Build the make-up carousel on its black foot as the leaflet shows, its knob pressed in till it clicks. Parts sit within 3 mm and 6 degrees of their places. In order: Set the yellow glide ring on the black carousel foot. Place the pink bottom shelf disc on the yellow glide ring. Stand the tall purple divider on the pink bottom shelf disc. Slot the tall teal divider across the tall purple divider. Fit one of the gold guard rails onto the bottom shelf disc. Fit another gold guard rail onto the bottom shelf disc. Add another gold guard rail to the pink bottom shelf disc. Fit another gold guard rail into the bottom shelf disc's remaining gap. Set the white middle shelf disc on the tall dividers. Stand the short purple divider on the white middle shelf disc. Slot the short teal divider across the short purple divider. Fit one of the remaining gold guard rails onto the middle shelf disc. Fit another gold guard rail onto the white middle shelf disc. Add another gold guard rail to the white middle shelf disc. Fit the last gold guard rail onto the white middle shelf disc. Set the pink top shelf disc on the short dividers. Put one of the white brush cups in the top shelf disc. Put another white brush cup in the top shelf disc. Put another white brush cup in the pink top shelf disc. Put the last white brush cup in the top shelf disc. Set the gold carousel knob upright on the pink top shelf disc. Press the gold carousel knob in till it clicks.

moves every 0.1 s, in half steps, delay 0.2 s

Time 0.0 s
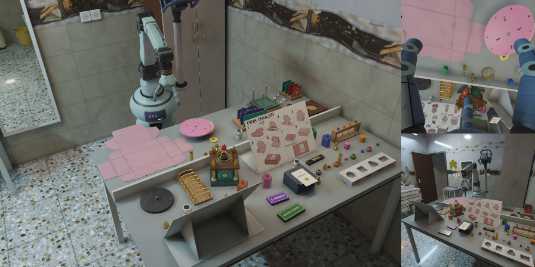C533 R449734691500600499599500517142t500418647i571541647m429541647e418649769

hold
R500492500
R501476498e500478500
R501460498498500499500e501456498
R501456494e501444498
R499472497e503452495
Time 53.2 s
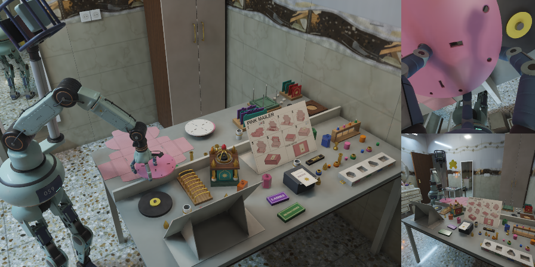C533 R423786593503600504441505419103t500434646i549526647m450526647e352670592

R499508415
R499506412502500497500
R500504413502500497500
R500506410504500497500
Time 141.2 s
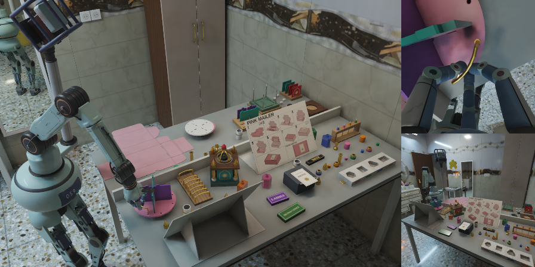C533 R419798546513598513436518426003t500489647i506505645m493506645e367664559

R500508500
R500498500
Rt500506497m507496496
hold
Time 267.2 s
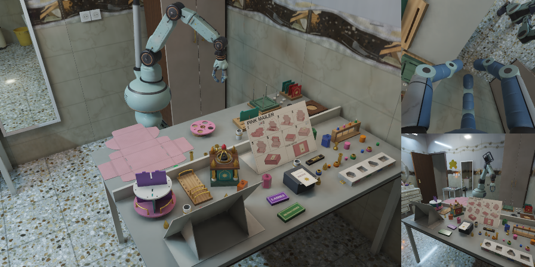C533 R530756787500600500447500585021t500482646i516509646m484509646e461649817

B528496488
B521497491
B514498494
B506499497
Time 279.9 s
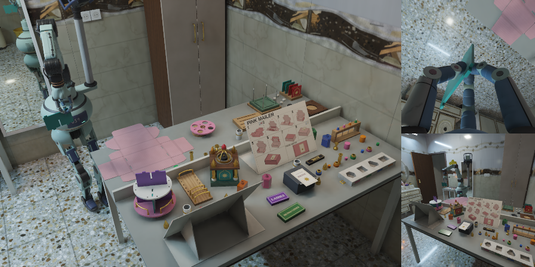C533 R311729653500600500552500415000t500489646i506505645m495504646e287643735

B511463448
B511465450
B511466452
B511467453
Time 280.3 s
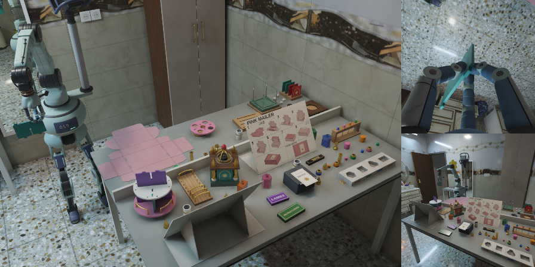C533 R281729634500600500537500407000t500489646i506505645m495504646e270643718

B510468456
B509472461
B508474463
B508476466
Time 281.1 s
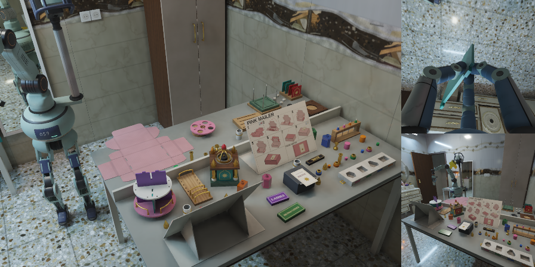C533 R234729615500600500514500401000t500489646i506505645m495504646e242643699

B502492489
B501495494
hold
hold
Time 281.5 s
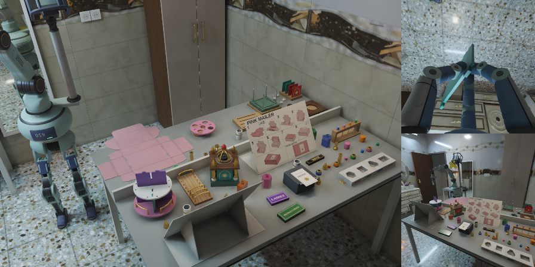C533 R224729613500600500510500400000t500489646i506505645m495504646e235643696

hold
hold
hold
B501500501
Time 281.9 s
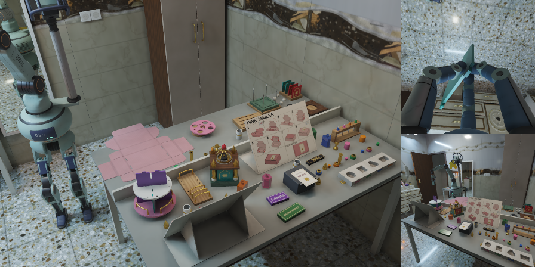C533 R224729613500600500510500400000t500489646i506505645m495504646e235643696

B504499504
B510497509
B517494514
B523492519
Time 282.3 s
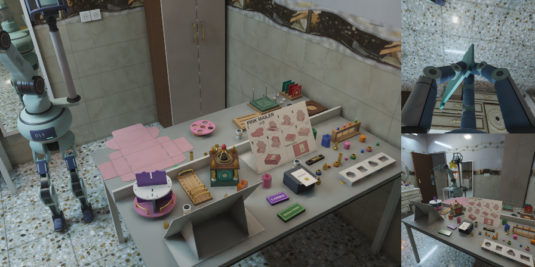C533 R225729612500600500511500401000t500489646i506505645m495504646e235643695

B529491524
B534490529
B539489534
B544487538
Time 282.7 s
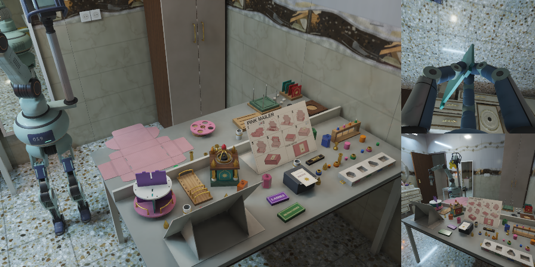C533 R232729600500600500517500401000t500489646i506505645m495504646e237643685

B548486542
B552485545
B556484548
B559483551
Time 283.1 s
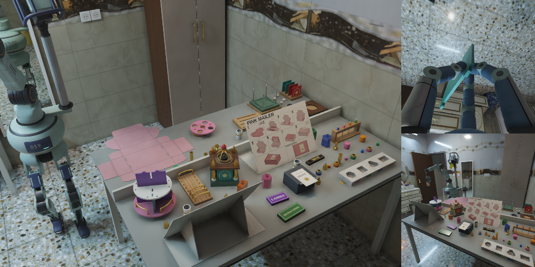C533 R248729579500600500529500404000t500489646i506505645m495504646e242643665

B562483553
B565482556
B566482556
B568481559
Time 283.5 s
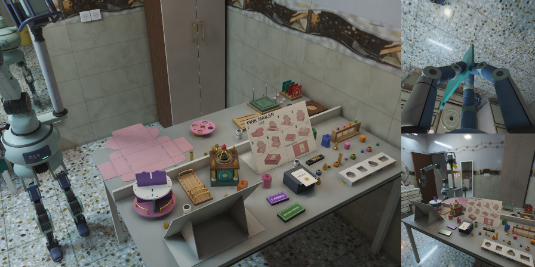C533 R273729555500600500544500410000t500489646i506505645m495504646e253643639

B569481560
B570481559
B568482558
B568482559
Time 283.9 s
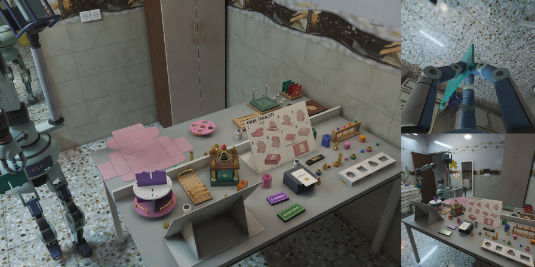C533 R305729532500600500559500420000t500489646i506505645m495504646e270643612

B566482557
B566482556
B563482554
B559483551
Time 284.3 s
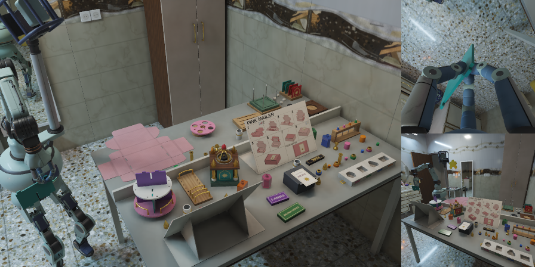C533 R341729517500600500573500431000t500489646i506505645m495504646e291643589

B557484549
B551485544
B548486542
B543487537
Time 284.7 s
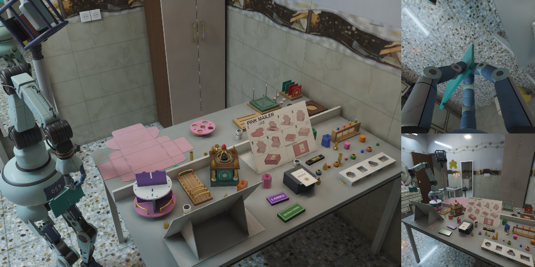C533 R373729508500600500583500443000t500489646i506505645m495504646e314643572

B539489533
B534490529
B527492523
B520493518
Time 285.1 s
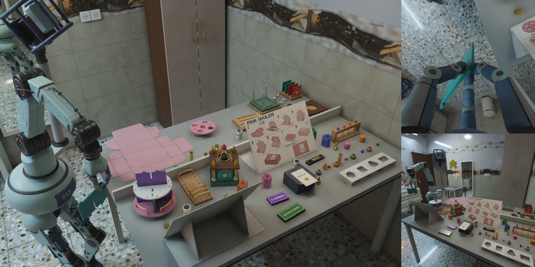C533 R397729505500600500588500453000t500489646i506505645m495504646e332643561

B515495514
B510497509
hold
hold
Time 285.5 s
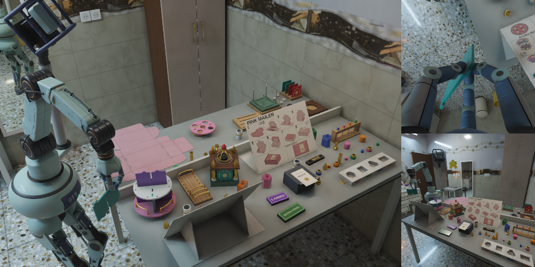C533 R408729505500600500591500458000t500489646i506505645m495504646e342643557

hold
hold
hold
hold
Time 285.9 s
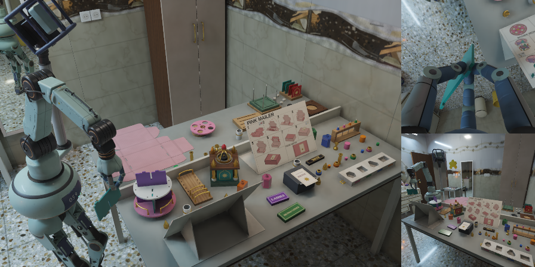C533 R408729505500600500591500458000t500489646i506505645m495504646e343643557

hold
hold
R507500524500496500500
R517502551500490500500
R524502575497484501500
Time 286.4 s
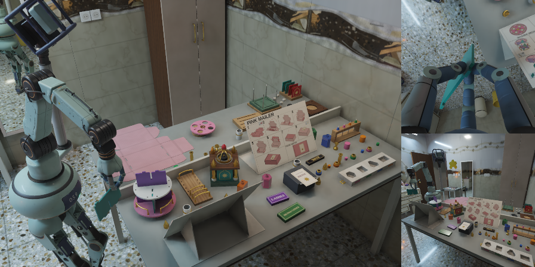C533 R409729505500600500591500458000t500489646i506505645m495504646e343643557

R530502594497480501500
R534504608499478502500
R537504614499476502500
R537504614499476502500
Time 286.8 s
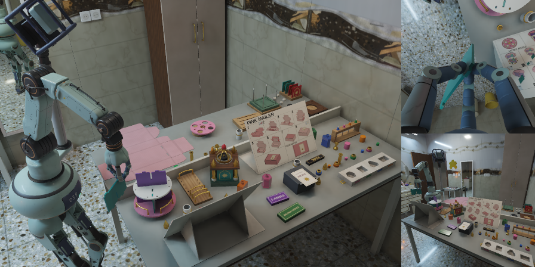C533 R413729521500600499595500468000t500489646i506505645m495504646e342641563

R538504617499474502500
R538506613500476500500
R536508607500478500500
R531514595501480503500
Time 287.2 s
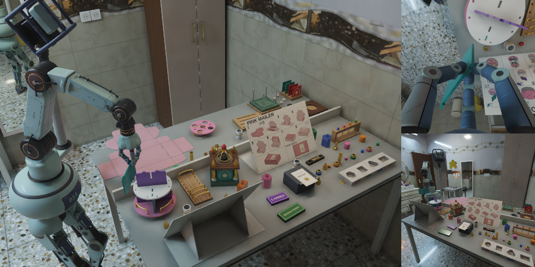C533 R421730546498600497599501486000t500489646i506505645m495504646e343641570

R527518584501482503500
R523522570500486500500
R517524555500488500500
R512522544502490501500
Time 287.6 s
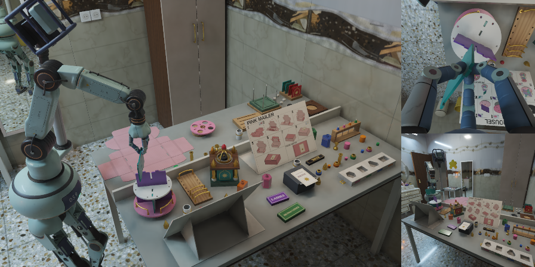C533 R428733568497600496600503502000t500489646i506505645m495504646e348642575

R511518534502492501500
R506508517
R502502505
R500500500501500498500
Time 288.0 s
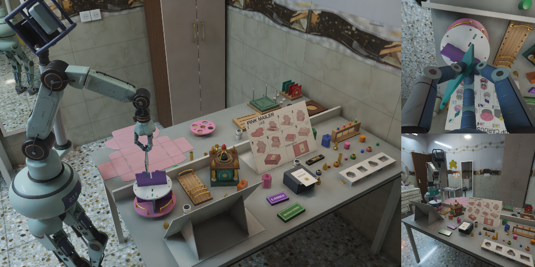C533 R431738578497600496599503510000t500489646i506505645m495504646e352644578

hold
hold
R508514490500502500500
R514530483
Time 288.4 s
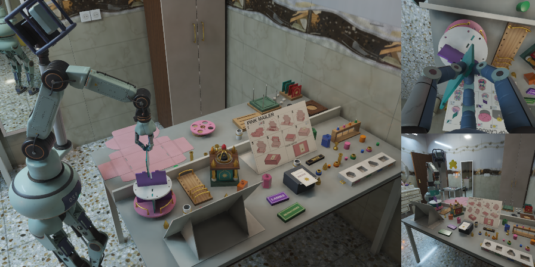C533 R431738579498600496599502510000t500489646i506505645m495504646e352644578

R510540487497502501500
R502544497
R499546502500500500500
R500544500
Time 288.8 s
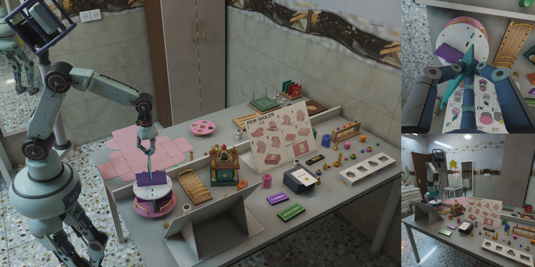C533 R433744577497600496600503509000t500489646i506505645m495504646e355646578

R498546499
R500544500
R500536500
R500528500
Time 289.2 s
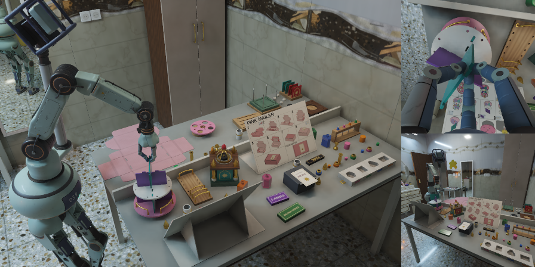C533 R433754577497600496600503509000t500489646i506505645m495504646e359649578

R500514500
R500504500
hold
hold
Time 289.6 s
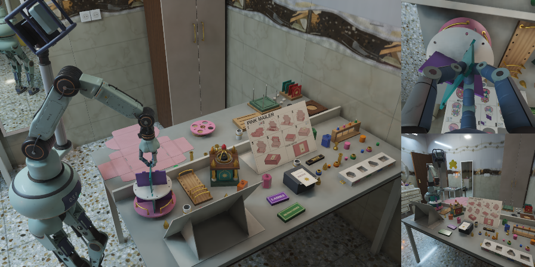C533 R433761577497600496600503509000t500489646i506505645m495504646e362651578

R500502500498500499500
R499506502
R499504502498500499500
hold
hold
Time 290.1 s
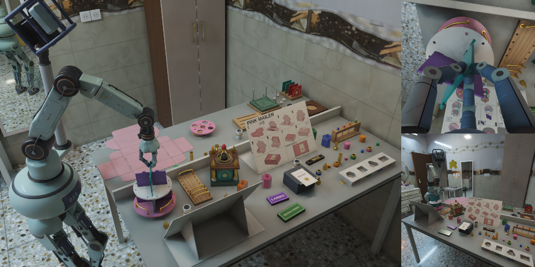C533 R433761577498600495600503509000t500489646i506505645m495504646e362651578

R500502500
R500504500
R500506500
R500508500
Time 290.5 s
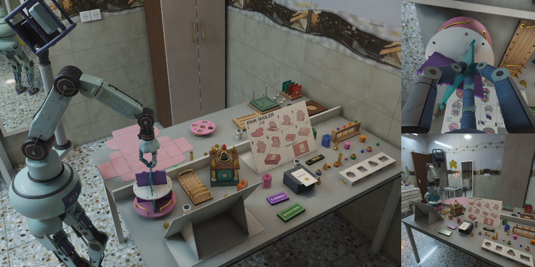C533 R433762577498600495600502509000t500489646i506505645m495504646e362651578

R500508500
R500506500
R500506500
R500508500
